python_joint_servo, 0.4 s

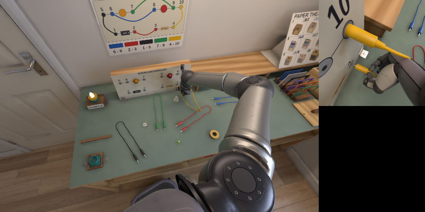R joints 87 65 61 79 77 49 -30, 537 -399 42, 55 33 -76, -33 -75 -57, 0, tips 14 28 91, 16 42 92, 5 37 55, -9 35 49. Torso joints 825. Base. Head -28 56. Camera 113 -36 686, 49 -26 -83, -47 -88 0
arm.servo_j([1.515, 1.134, 1.073, 1.371, 1.340, 0.852, -0.519])
arm.gripper.move(0.000)
arm.move_thumb(0.014, 0.028, 0.091)
arm.move_index(0.016, 0.042, 0.092)
arm.move_middle(0.005, 0.037, 0.055)
arm.move_ring(-0.009, 0.035, 0.049)
torso.move(0.825)
base.move(0.000, 0.000, 0.000)
head.move(-0.494, 0.976)

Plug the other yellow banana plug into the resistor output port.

arm.servo_j([1.514, 1.132, 1.072, 1.369, 1.335, 0.846, -0.514])
arm.move_thumb(0.015, 0.035, 0.088)
arm.move_index(0.017, 0.037, 0.088)
arm.move_middle(0.005, 0.038, 0.054)
arm.move_ring(-0.009, 0.036, 0.048)
